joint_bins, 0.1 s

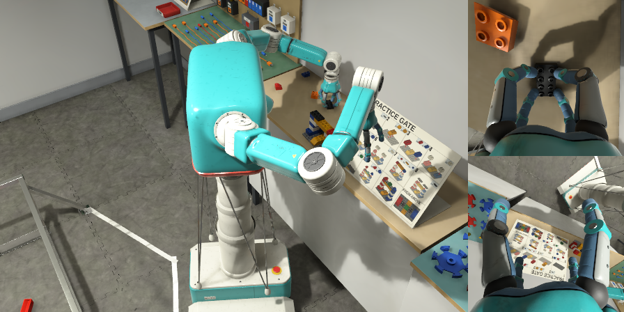R joints 86 75 -50 111 -68 110 143, 383 -293 408, -1 0 -100, -15 99 0, 126, tips 0 -73 123, 72 0 123, 0 72 123, -72 0 123. L joints 37 60 -49 81 -109 76 70, 462 438 14, 1 0 -100, 68 73 0, 39, tips 0 25 122, 27 0 122, 0 -27 123, -27 0 122. Torso joints 503. Base. Camera 25 -1388 1375, -1 74 -67, 100 -4 -5

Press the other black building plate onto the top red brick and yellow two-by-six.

128 128 128 128 128 128 128 255 128 128 128 128 128 128 128 128 128 128 128 128 128 128 128 129 128 128 129 48 128 130 129 129 128 129 128 127 129 127 128 129 128 128 128 128
